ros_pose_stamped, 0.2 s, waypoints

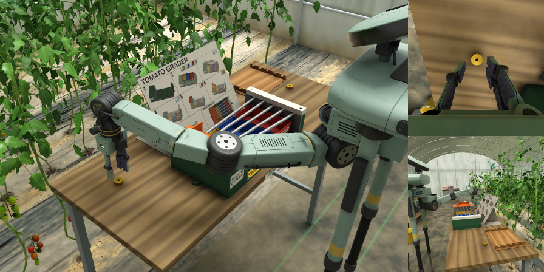R 760 413 65, 0 0 -100, 11 -99 0, 44. Base. Camera -114 1033 957, 51 -62 -59, -77 -64 0
pose: {position: {x: 0.7599, y: 0.4125, z: 0.0653}, orientation: {x: 0.998, y: 0.055, z: 0.001, w: 0.000}}
gripper: {position: 0.0440}
base: {forward: 0.0000, left: 0.0000, turn_left: 0.000}

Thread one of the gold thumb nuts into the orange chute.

pose: {position: {x: 0.7599, y: 0.4125, z: 0.0683}, orientation: {x: 0.993, y: 0.116, z: 0.001, w: 0.000}}
base: {forward: -0.0002, left: -0.0002, turn_left: 0.000}
